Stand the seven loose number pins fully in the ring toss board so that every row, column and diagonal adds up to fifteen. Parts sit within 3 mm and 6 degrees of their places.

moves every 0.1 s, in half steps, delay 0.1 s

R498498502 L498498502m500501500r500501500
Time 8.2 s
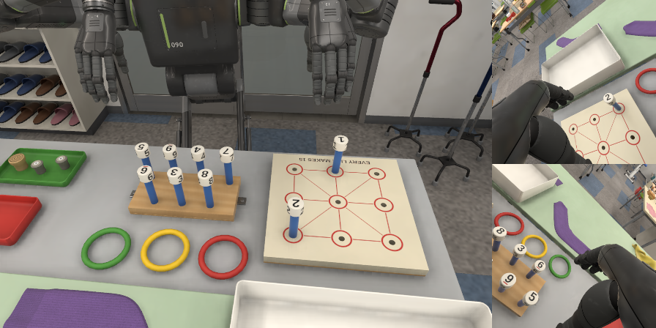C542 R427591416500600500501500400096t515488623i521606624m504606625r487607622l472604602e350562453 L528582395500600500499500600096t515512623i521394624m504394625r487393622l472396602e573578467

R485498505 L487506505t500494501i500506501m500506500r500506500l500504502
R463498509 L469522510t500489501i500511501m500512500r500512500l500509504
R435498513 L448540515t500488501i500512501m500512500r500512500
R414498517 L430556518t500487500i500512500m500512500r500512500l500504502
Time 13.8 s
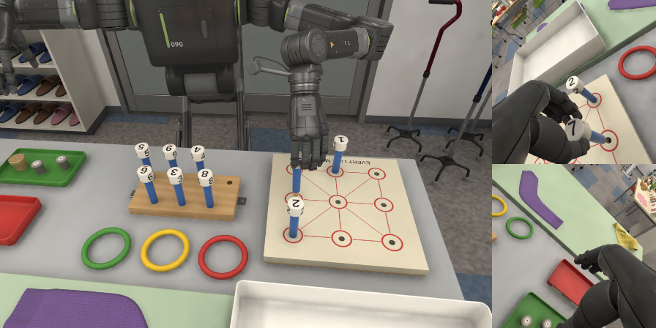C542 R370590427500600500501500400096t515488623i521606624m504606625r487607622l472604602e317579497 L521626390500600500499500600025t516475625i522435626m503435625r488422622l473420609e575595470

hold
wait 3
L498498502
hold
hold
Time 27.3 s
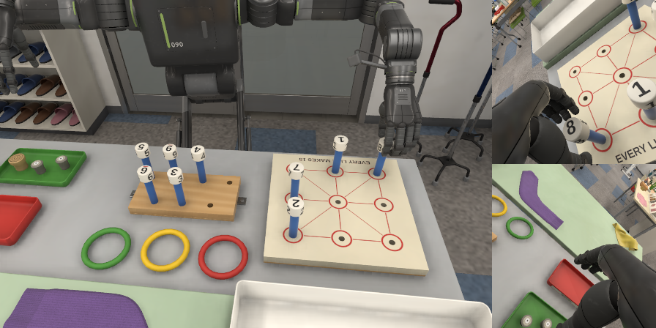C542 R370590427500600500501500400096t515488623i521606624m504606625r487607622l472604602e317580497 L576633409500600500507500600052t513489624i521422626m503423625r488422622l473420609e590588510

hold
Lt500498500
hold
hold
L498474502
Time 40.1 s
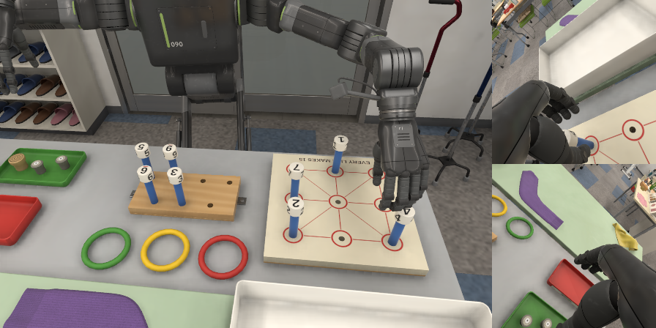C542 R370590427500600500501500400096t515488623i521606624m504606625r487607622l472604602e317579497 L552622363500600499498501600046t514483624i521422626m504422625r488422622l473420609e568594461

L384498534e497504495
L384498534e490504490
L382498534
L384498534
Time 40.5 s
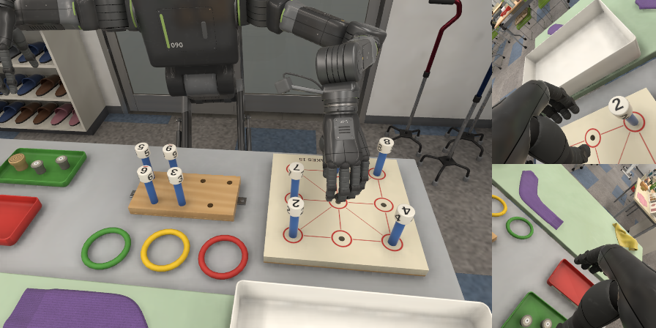C542 R370590427500600500501500400096t515488623i521606624m504606625r487607622l472604602e317580497 L532622368500600499498501600046t514483624i521422626m504422625r488422622l473420609e568595461

L384500534
L384498534
L386498533
L386498533e452498463
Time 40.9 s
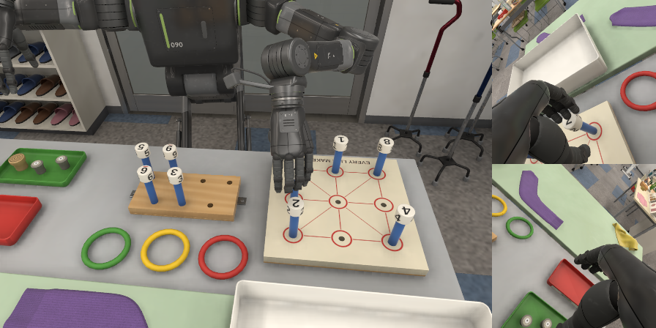C542 R370590427500600500501500400096t515488623i521606624m504606625r487607622l472604602e317579497 L508622375500600499498501600046t514483624i521422626m504422625r488422622l473420609e562596455

L386498533e445494460
L386498533e439496459
L386500533e432500459
L384500534e427498460
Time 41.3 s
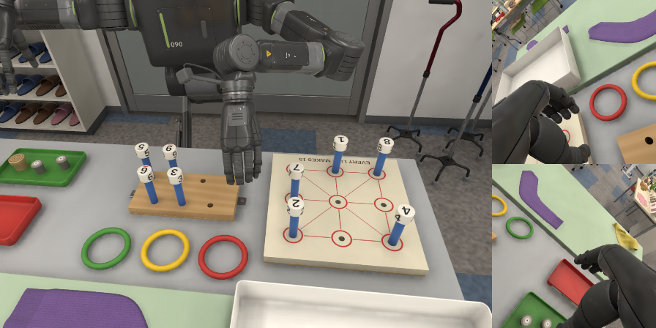C542 R370590427500600500501500400096t515488623i521606624m504606625r487607622l472604602e317579497 L482623382500600500498500600046t514483624i521422626m504422625r488422622l473420609e548595446

L386498533
L388498533
L394506532
L423528524
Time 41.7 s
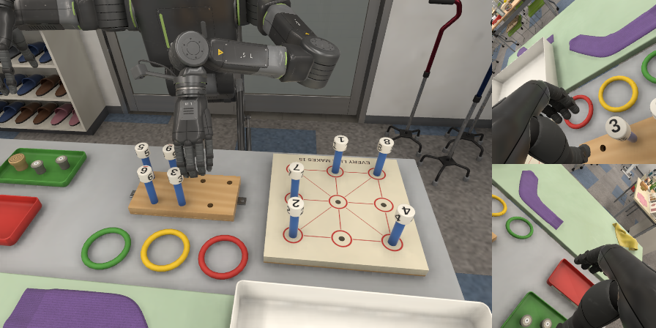C542 R370590427500600500501500400096t515488623i521606624m504606625r487607622l472604602e317579497 L459623388500600500498500600046t514483624i521422626m504422625r488422622l473420609e532595439

L452548516
L481552508
L495542503e498518502
L502522502
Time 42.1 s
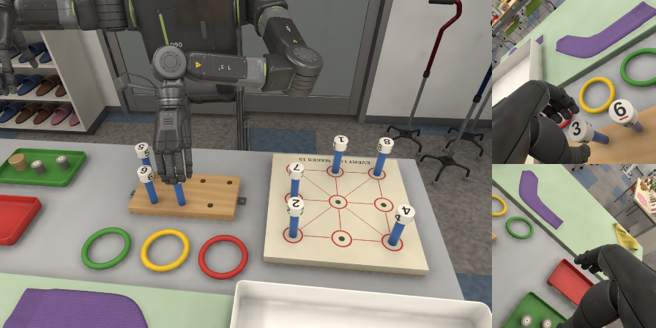C542 R370590427500600500501500400096t515488623i521606624m504606625r487607622l472604602e317579497 L453632390500600500498500600046t514483624i521422626m504422625r488422622l473420609e527599438

hold
hold
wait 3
L504498501
hold
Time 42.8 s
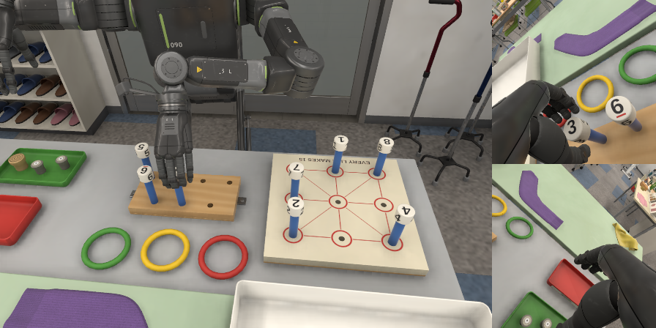C542 R370590427500600500501500400096t515488623i521606624m504606625r487607622l472604602e317579497 L453634390500600500498500600046t514483624i521422626m504422625r488422622l473420609e527600438

hold
hold
Lt501488500i500509500m500508501
hold
Li500509500m500508500
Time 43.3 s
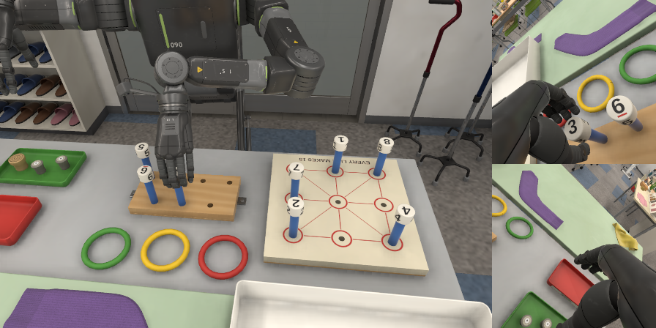C542 R370590427500600500501500400096t515488623i521606624m504606625r487607622l472604602e317579497 L453634390500600500498500600036t514477625i521426626m504426626r488422622l473420609e528600438

hold
Lt501496500i499506499m500504499
Lt501494499i499507498m500506498
Lt502492498i499507498m500507498
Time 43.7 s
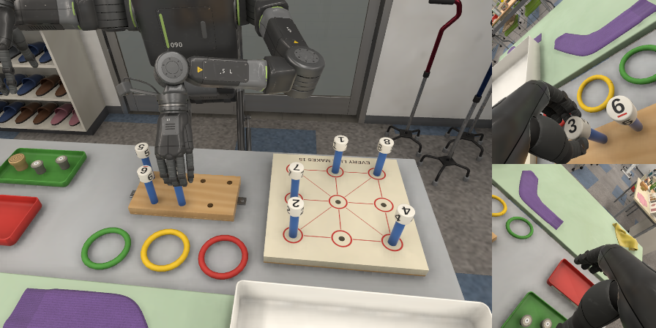C542 R370590427500600500501500400096t515488623i521606624m504606625r487607622l472604602e317579497 L453634390500600500498500600027t515474625i521432626m504432625r488422622l473420609e528600438

Lt501492498i500507498m501507498
hold
Lt500490497m501505498
hold
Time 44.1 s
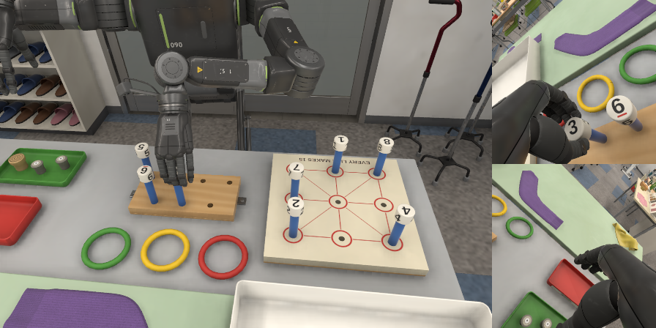C542 R370590427500600500501500400096t515488623i521606624m504606625r487607622l472604602e317579497 L453634390500600500498500600026t516475625i521433625m504434625r488422622l473420609e528600438

hold
hold
L502476502
L507452503
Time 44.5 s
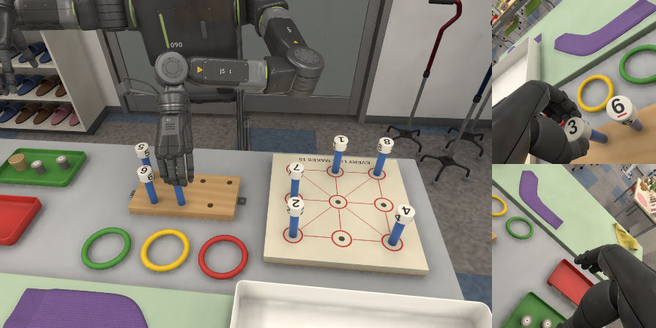C542 R370590427500600500501500400096t515488623i521606624m504606625r487607622l472604602e317579497 L453633390500600500498500600026t516475624i521433625m505434625r488422622l473420609e527600438

L523428502
L547418501
L577424499
L599438496e572470522
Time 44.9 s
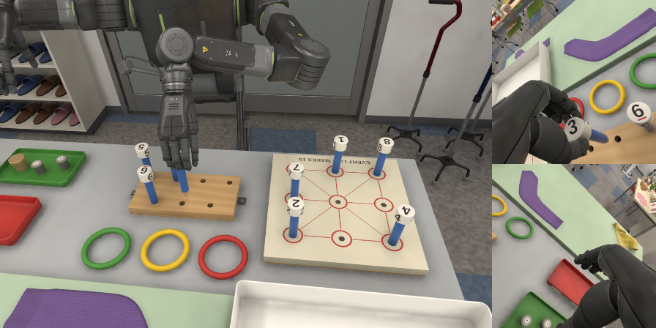C542 R370590427500600500501500400096t515488623i521606624m504606625r487607622l472604602e317579497 L459620389500600499499501600026t516475624i521433625m505434625r488422622l473420609e530595438

L609448496e582474530
L609448496
L609448496
L609448496
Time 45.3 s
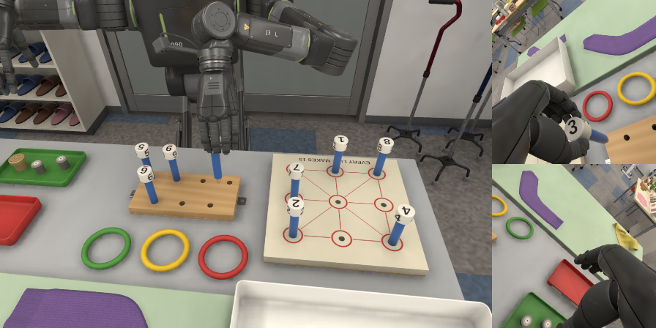C542 R370590427500600500501500400096t515488623i521606624m504606625r487607622l472604602e317579497 L480609388500600499498501600026t516475624i521433625m505434625r488422622l473420609e546590444

L611448496
L609450496
L611454496
L611464496e552486545
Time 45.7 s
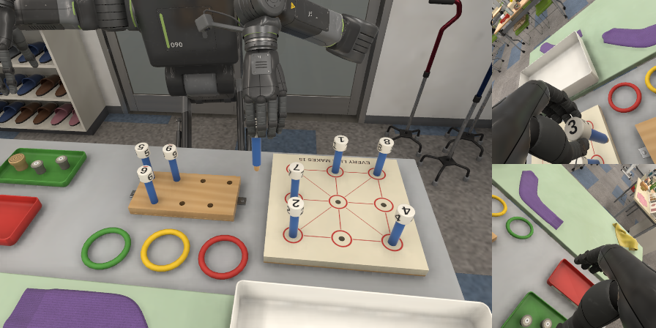C542 R370590427500600500501500400096t515488623i521606624m504606625r487607622l472604602e317579497 L502599387500600500499500600026t516475624i521433625m505434625r488422622l473420609e558587452

L615478495e553492549
L618490497e549500549
L616506497e545510550
L614518497500500500500e543512552
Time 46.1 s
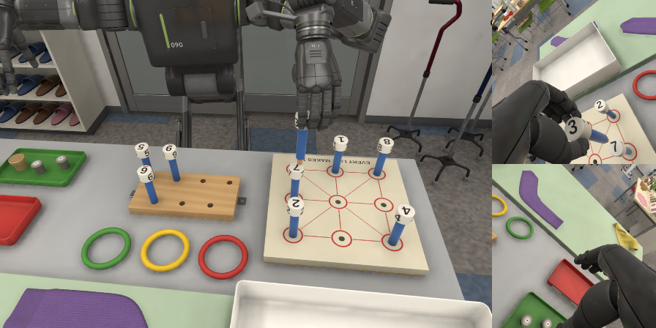C542 R370590427500600500501500400096t515488623i521606624m504606625r487607622l472604602e317580497 L525596386500600500499500600026t516475624i521433625m505434625r488422622l473420609e569586462

L611538496
L607552497
L601558496
L602560498
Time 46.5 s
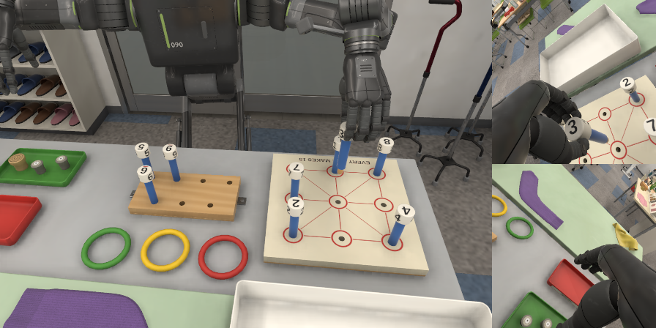C542 R370590427500600500501500400096t515488623i521606624m504606625r487607622l472604602e317580497 L547604385500600500499500600026t516475624i521433625m505434625r488422622l473420609e577589472

L599558496
L595560497
L581556498
L561552500
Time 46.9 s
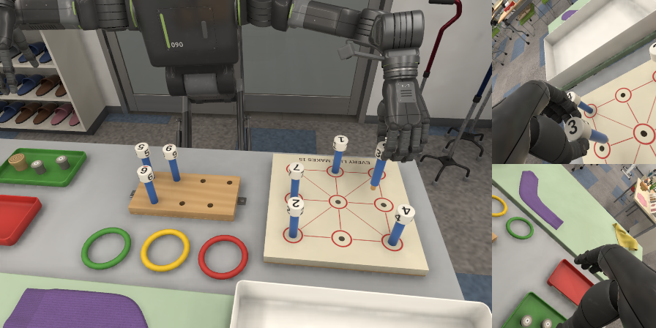C542 R370590427500600500501500400096t515488623i521606624m504606625r487607622l472604602e317580497 L568618384500600500499500600026t516475624i521433625m505434625r488422622l473420609e582594481

L537544501
L516538501
L504520501
hold
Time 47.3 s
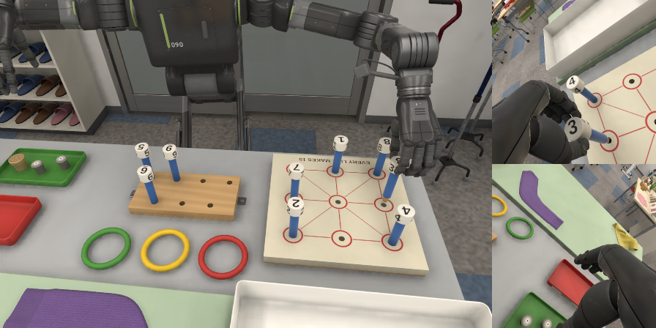C542 R370590427500600500501500400096t515488623i521606624m504606625r487607622l472604602e317580497 L573626384500600500499500600026t516475624i521433625m505434625r488422622l473420609e583596483

hold
hold
L498498502
hold
L496498503
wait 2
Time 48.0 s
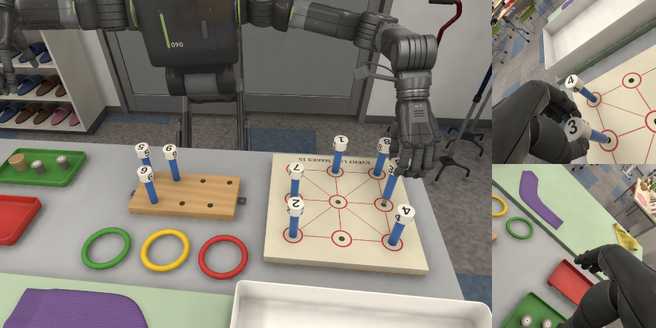C542 R370590427500600500501500400096t515488623i521606624m504606625r487607622l472604602e317580497 L573626384500600500499500600026t516475624i521433625m505434625r488422622l473420609e583596483

hold
L498498502
L500502500
L500504500
L500508500e500498502
L500508502e503494504
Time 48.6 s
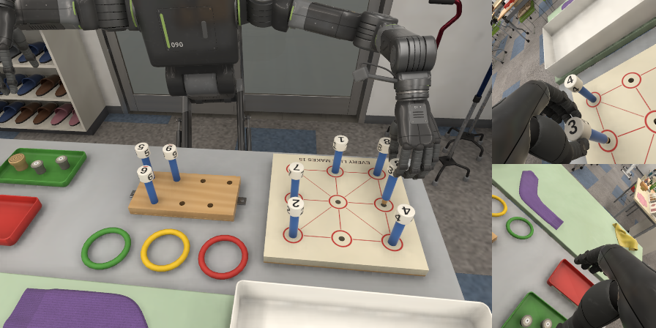C542 R370590427500600500501500400096t515488623i521606624m504606625r487607622l472604602e317580497 L573627383500600500499500600026t516475624i521433625m505434625r488422622l473420609e583596483

L500508502
L498508502
L498508502
L501510504
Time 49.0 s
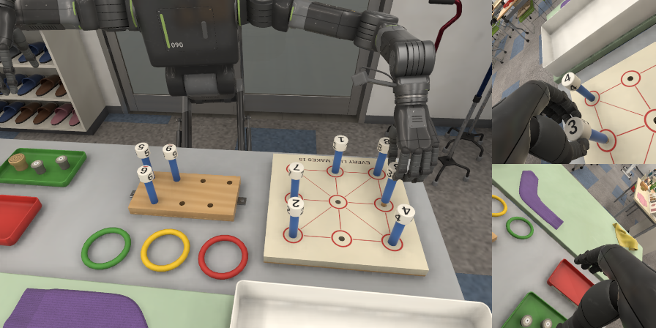C542 R370590427500600500501500400096t515488623i521606624m504606625r487607622l472604602e317580497 L573630383500600500499500600026t516475624i521433625m505434625r488422622l473420609e583596484

L500510502
L498510502
L498508502
L500504502
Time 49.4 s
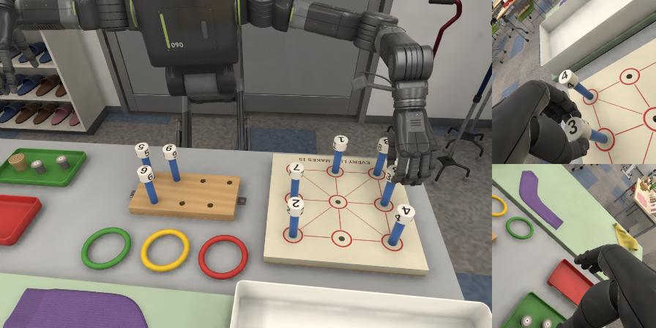C542 R370590427500600500501500400096t515488623i521606624m504606625r487607622l472604602e317580497 L573632383500600500499500600026t516475624i521433625m505434625r488422622l473420609e583597484

L500500502
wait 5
L500496502
hold
hold
hold
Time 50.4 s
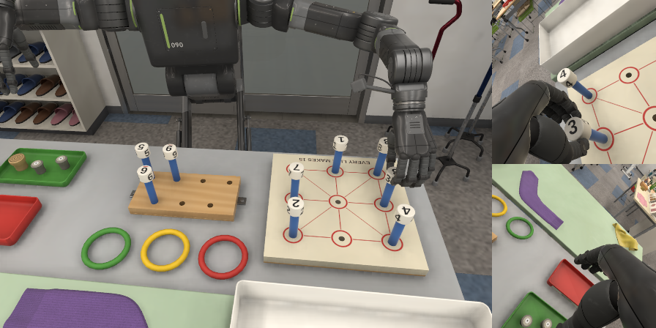C542 R370590427500600500501500400096t515488623i521606624m504606625r487607622l472604602e317580497 L573633383500600500499500600026t516475624i521433625m505434625r488422622l473420609e583597484

Lt497512500i500492500m500493500
Lt496518499i499493500m501494499
Li499494499m501494498
Lt499506499i500492500m500492500
Lt501495500i501495500m499493501
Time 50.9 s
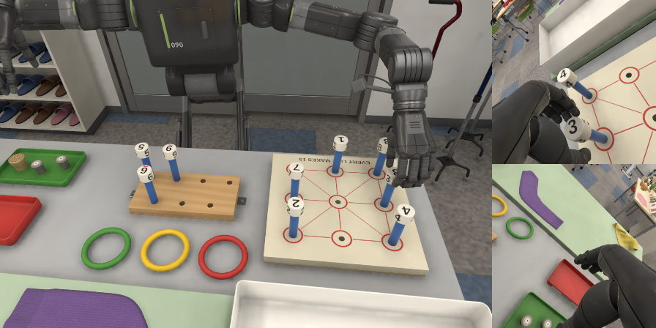C542 R370590427500600500501500400096t515488623i521606624m504606625r487607622l472604602e317580497 L573633383500600500499500600047t512490624i520427625m505428624r488422622l473420609e583597484

Lt501492501i501497501m499496502
hold
hold
Lt500498500
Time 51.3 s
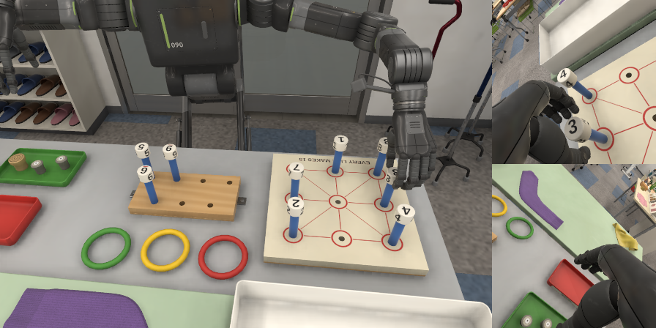C542 R370590427500600500501500400096t515488623i521606624m504606625r487607622l472604602e317580497 L573633383500600500499500600046t513484625i521422625m504422625r488422622l473420609e583597484

hold
hold
L498472502
L493448504
L463438509
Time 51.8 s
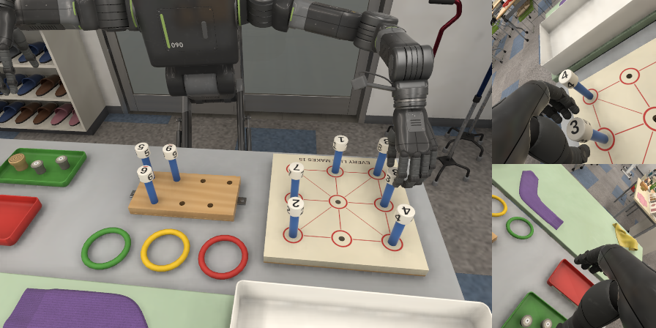C542 R370590427500600500501500400096t515488623i521606624m504606625r487607622l472604602e317580497 L573630383500600500499500600045t513483624i521422626m504422625r488422622l473420609e583597484

L430450516
L402470522
L391488524
L387498527
